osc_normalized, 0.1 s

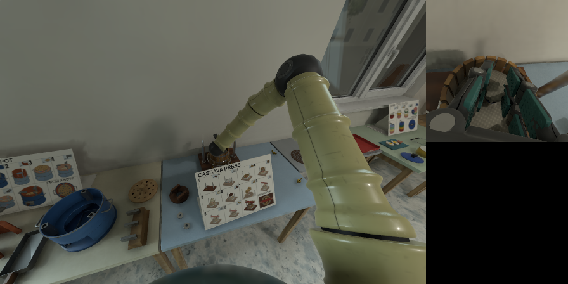R 908 -170 152, 77 -22 -59, -28 -96 0, 24. Base. Camera 137 -13 778, 79 -11 -60, -14 -99 0

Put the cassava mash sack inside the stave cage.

[0.002, -0.005, -0.014, 0.000, 0.000, 0.000, 0.99, 0.000, 0.000, 0.000]
